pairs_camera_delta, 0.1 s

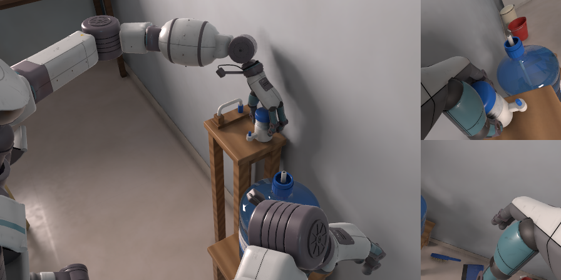R 213 241 724, 4 74 68, 93 -27 24, 119, tips 21 -14 152, 30 130 154, 6 130 155. L 174 -49 1292, 4 74 67, -70 -45 55, 49, tips 21 -22 153, 34 -92 155, 9 -91 154. Camera 1664, -4 -74 -67

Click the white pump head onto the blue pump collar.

R: position x=+0 y=+0 z=+0 thumb thumb_x=+0 thumb_y=+0 thumb_z=+0 index index_x=+0 index_y=+0 index_z=+0 middle middle_x=+0 middle_y=+0 middle_z=+0 | L: position x=-1 y=-11 z=-12 grip=-15 thumb thumb_x=+3 thumb_y=-28 thumb_z=-6 index index_x=-2 index_y=+15 index_z=-3 middle middle_x=-1 middle_y=+13 middle_z=-4
